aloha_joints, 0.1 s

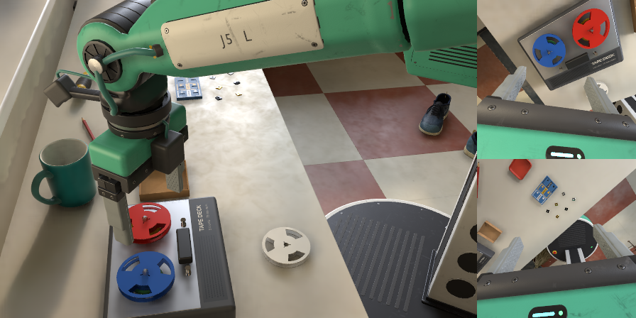R joints 114 6 -91 76 -67 97 -109, 573 71 359, 0 0 -100, 0 -100 0, 110. L joints 36 119 -53 112 107 -70 -4, 330 643 179, 1 1 -100, -3 -100 -1, 92. Torso joints 537. Camera 56 968 576, 34 -71 -62, -90 -44 1
[0.631, 2.069, -0.918, 1.946, 1.868, -1.220, -0.065, 0.83, 1.986, 0.106, -1.591, 1.333, -1.174, 1.689, -1.896, 1.00, 0.537]

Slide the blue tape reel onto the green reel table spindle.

[0.635, 2.078, -0.905, 1.954, 1.880, -1.236, -0.062, 0.83, 1.986, 0.105, -1.591, 1.332, -1.174, 1.689, -1.896, 1.00, 0.537]
